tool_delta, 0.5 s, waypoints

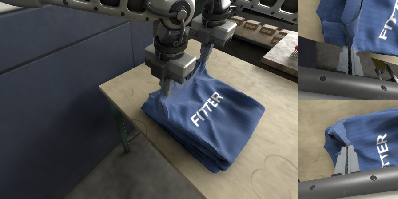R 189 268 428, 10 99 10, 68 0 -74, 2. L 47 284 284, 2 100 2, 73 0 -68, 3. Base. Head 0 49. Camera 1256, 0 75 66, 100 0 0

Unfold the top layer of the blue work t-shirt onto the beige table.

R502507495500500500499 L500506495500500500499 B500500500
